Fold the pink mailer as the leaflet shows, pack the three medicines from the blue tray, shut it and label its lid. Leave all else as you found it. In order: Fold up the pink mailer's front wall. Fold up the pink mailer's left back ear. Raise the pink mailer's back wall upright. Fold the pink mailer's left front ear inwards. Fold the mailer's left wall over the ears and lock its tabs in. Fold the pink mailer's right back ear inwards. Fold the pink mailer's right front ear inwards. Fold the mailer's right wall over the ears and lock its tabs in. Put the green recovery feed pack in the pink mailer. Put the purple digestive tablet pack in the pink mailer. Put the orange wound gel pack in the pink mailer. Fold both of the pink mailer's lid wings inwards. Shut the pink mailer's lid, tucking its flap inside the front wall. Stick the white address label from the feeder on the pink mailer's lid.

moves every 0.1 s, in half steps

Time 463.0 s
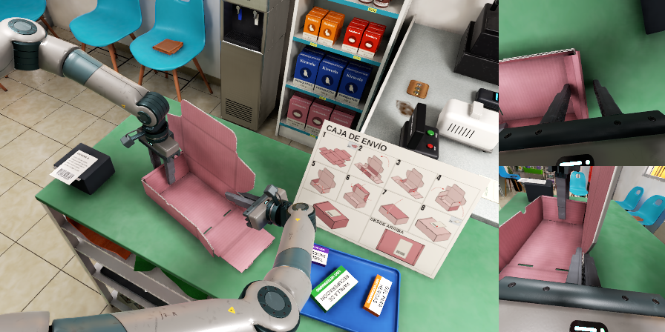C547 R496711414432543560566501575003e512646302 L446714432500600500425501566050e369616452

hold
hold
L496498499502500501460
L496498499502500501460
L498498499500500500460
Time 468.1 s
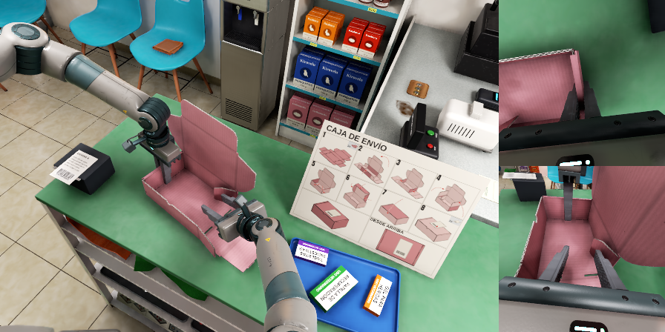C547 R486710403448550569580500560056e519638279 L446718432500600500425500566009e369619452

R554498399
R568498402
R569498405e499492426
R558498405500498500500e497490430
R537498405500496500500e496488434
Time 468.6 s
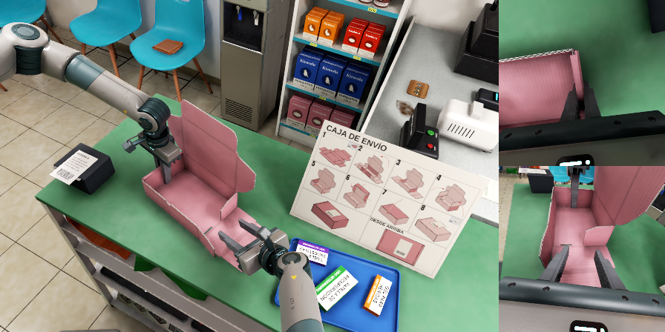C547 R500710382448550569580500560056e520636260 L446718432500600501425500566009e369619452

R498500405500490500500e494490438
R459498407500484500500e493488441
R429498406500480500500e492488443
R418498408500478500500e491486445
R414498413500478500500
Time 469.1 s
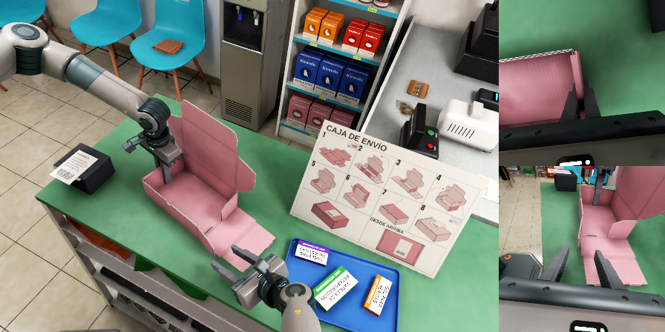C547 R493710361441550564573500568056e518633245 L446718432500600501425500566009e369619452

R412498429500478500500
R415498482
R430498537
R477498575499496502500
R528498584e513520582
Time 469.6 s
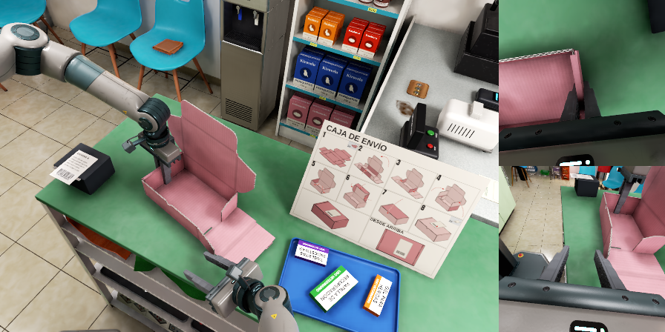C547 R477710359435550558566500575056e518634246 L446718432500600501425500566009e369619452

R547498585e512514584
R533498586
R500498588
R472498583
R452498569
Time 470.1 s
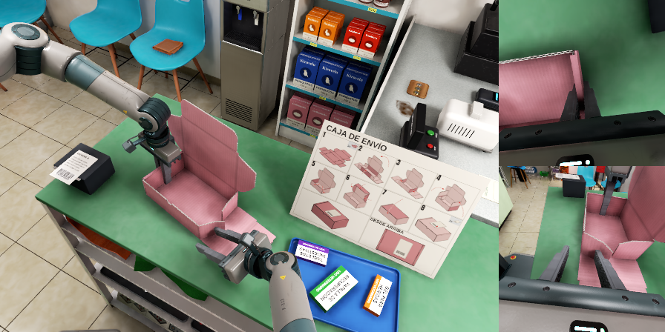C547 R482710377434550557566501575056e520637263 L446718432500600501425500566009e369619452

R440498550
R435498528
R434498511
R436498494
R442498484e503494499
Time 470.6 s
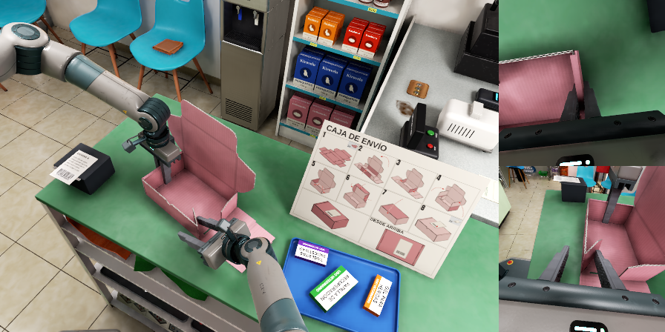C547 R469710384435550557566500575056e519638269 L446718432500600501425500566009e369619452

R459498484
hold
hold
R501498498
R533498492
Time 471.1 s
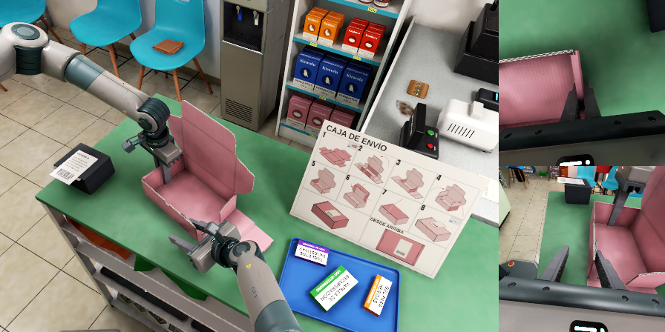C547 R465710382435550558566500575057e520637268 L446718432500600501426500567009e369619452

R570498480
R597500456
R604500431
R604498416
R601496412501498496500e497482441
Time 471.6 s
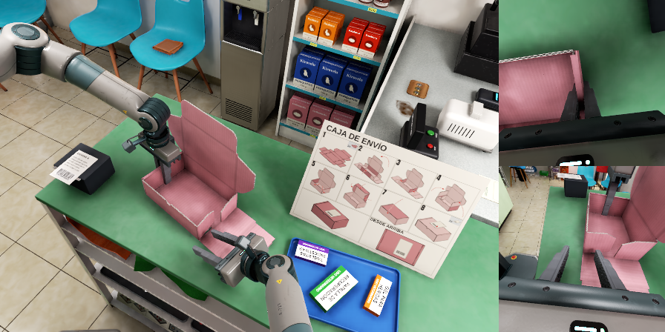C547 R484710372435550557566500575056e519637258 L446718432500600500425500566009e369619452

R599488427507490488500e500478461
R599480444515480478500e504476484
R602470464522468466500
R603462478527460457500
R604458487530456451500
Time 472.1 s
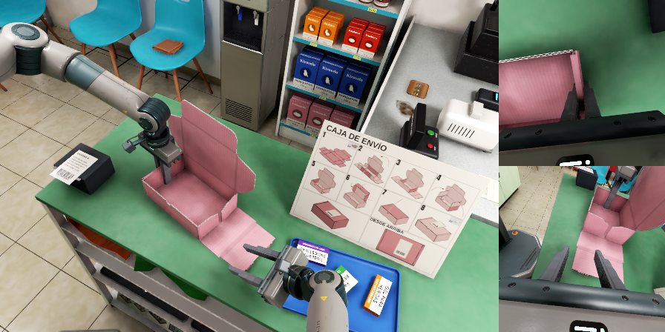C547 R506705360435555553551480583056e520631253 L446718432500600500425500566009e369619452

R601458490532454450500
R585468490533454448500
R565482493533452448500 L496502499498500499500
R538500496533452448500 L498502499492500493500
R518510498533452448500 L497502501487500484500
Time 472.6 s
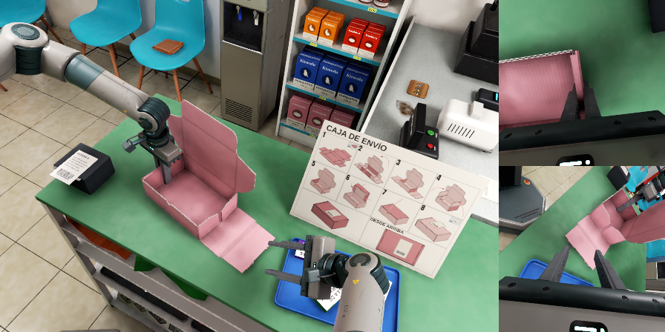C547 R524700358441566546506447585056e522628257 L446718432501600499425501566009e368619452

R504516500533454448500e503494499 L496502500481500478500
R503518499530456451500e500494494 L496502500476500473500
R500514500522470466500 L496500500478500474500
L497500501479500477500
L497500501
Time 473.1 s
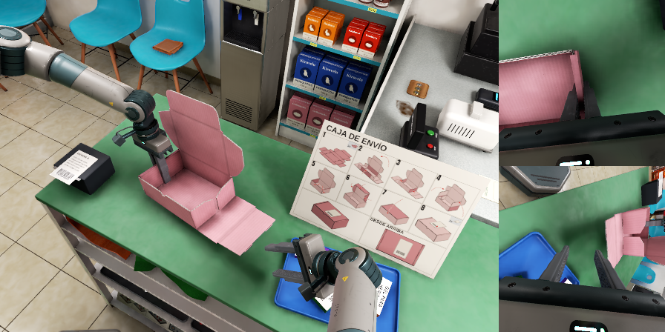C547 R525704358450574544467436569056e521628255 L446718432518597484427524564009e354624456

hold
L497502501499500497500
hold
hold
hold
